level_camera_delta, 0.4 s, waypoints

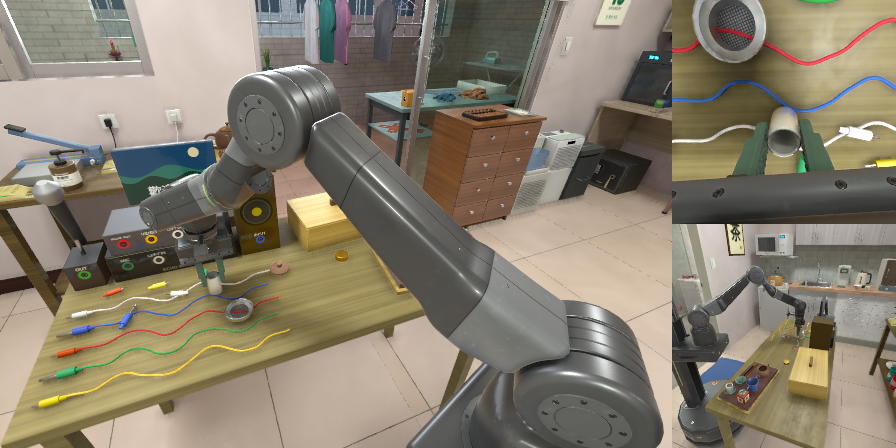R -287 531 579, 0 100 0, -90 0 -43, 30. Base. Camera 574, 1 54 84, 100 -1 0

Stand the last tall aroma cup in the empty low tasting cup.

R516475502500500500497 B500500500
